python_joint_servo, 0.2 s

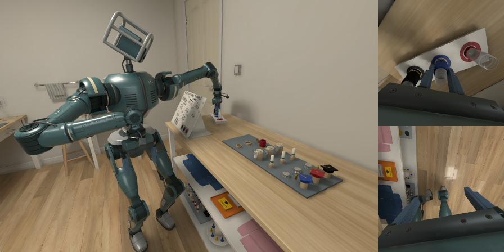R joints 70 48 -75 121 -101 97 -110, 379 -173 108, 0 0 -100, 0 -100 0, 110. L joints 131 63 100 69 -130 -57 -103, 39 746 71, 0 -1 -100, 26 -96 1, 32. Torso joints 360. Base. Camera 953 -422 484, -70 63 -34, 68 73 -5
right.servo_j([1.221, 0.842, -1.302, 2.111, -1.768, 1.691, -1.915])
right.gripper.move(0.110)
left.servo_j([2.294, 1.094, 1.740, 1.211, -2.267, -0.990, -1.791])
left.gripper.move(0.032)
torso.move(0.360)
base.move(0.000, 0.000, 0.000)

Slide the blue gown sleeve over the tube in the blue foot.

left.gripper.move(0.030)
